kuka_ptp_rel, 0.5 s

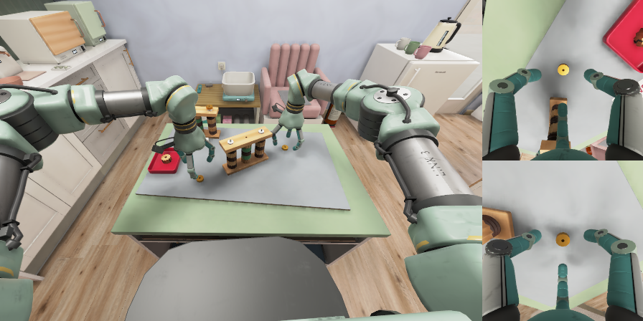R joints 95 20 -112 48 -100 93 -98, 658 -226 54, 0 0 -100, 9 -100 0, 76, tips 0 -46 147, 40 23 146, -40 23 147. L joints 98 29 -100 98 -115 100 98, 508 123 98, 0 0 -100, 49 87 0, 76, tips 0 46 147, 40 -23 146, -40 -23 147. Torso joints 298. Base. Camera 107 -5 533, 69 -4 -73, -6 -100 0

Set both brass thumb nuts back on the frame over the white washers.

R: PTP_REL {A1 0.04, A2 0.07, A3 0.01, A4 0.16, A5 -0.02, A6 -0.03, A7 0.10}
R: GRIP(76.8)
L: PTP_REL {A1 -3.55, A2 0.02, A3 -0.07, A4 0.06, A5 -2.76, A6 -2.00, A7 6.98}
L: GRIP(76.8)
